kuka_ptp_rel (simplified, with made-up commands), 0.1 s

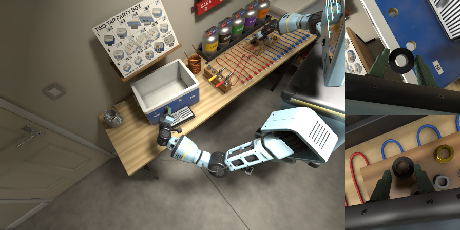R joints 82 64 -103 55 -89 30 18, 533 -661 45, 47 -19 -86, -37 -93 0, 44. L joints 43 40 -2 71 96 -70 -9, 596 392 211, 60 -71 -37, 24 59 -77, 49. Torso joints 498. Base. Camera 151 642 1079, 41 -26 -87, -74 -65 -16

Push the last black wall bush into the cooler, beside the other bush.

R: PTP_REL {A1 -1.24, A2 -1.63, A3 1.11, A4 -3.08, A5 2.60, A6 0.17, A7 -3.09}
R: GRIP(41.6)
L: PTP_REL {A1 0.07, A2 -0.03, A3 -0.04, A4 -0.10, A5 -0.02, A6 -0.01, A7 -0.04}
L: GRIP(38.5)
